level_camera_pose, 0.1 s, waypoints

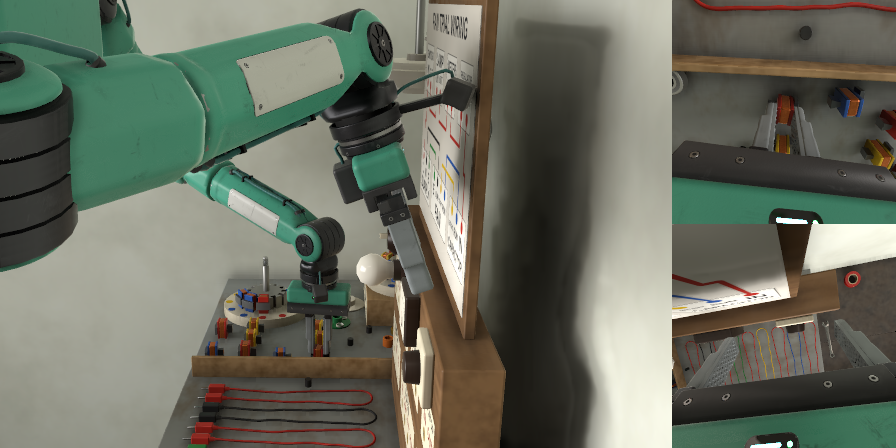R 79 244 680, 35 94 0, -1 0 -100, 110. L -26 614 1217, 0 100 0, -99 0 14, 17. Base. Camera 653, 0 30 96, 100 -1 0
R520561420535594500499500400110 L493654554500600500401500514017 B500500500

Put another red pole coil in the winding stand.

R520561420534594500499500400110 L491643560500600500401500487007
